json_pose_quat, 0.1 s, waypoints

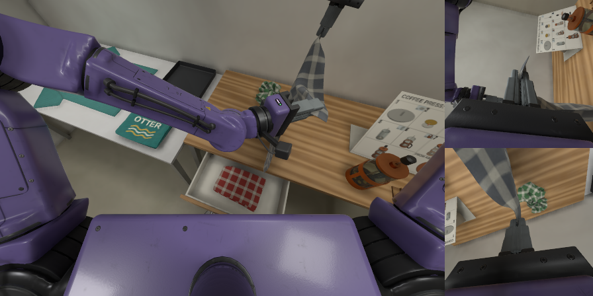R 612 -289 1307, 19 -8 -98, 54 84 4, 3. L 358 -210 1264, 31 -95 0, 0 0 -100, 6. Base. Head 0 62. Camera 115 0 1522, 47 0 -88, 0 -100 0
{"right": {"position": [0.612, -0.289, 1.307], "rotation": [0.106, 0.284, 0.953, -0.012], "gripper": 0.003}, "left": {"position": [0.358, -0.210, 1.264], "rotation": [0.109, -0.110, 0.698, -0.699], "gripper": 0.006}, "base": [0.000, 0.000, 0.000], "head": [0.001, 1.083]}

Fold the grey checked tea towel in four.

{"right": {"position": [0.618, -0.273, 1.295], "rotation": [0.105, 0.313, 0.944, -0.009], "gripper": 0.004}, "left": {"position": [0.365, -0.195, 1.251], "rotation": [0.109, -0.108, 0.699, -0.698], "gripper": 0.000}, "base": [0.000, 0.000, 0.001], "head": [0.001, 1.078]}
